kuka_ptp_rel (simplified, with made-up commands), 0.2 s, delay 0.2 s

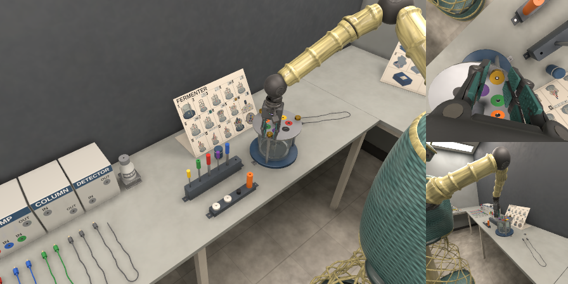R joints 117 23 52 109 -72 -58 126, 672 -14 201, 0 0 -100, 80 60 0, 36. Torso joints 724. Base. Camera -34 775 1112, 60 -42 -68, -59 -80 -3

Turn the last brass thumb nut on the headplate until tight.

PTP_REL {A1 -1.40, A2 0.99, A3 1.82, A4 -0.06, A5 -1.30, A6 -1.69, A7 -14.26}
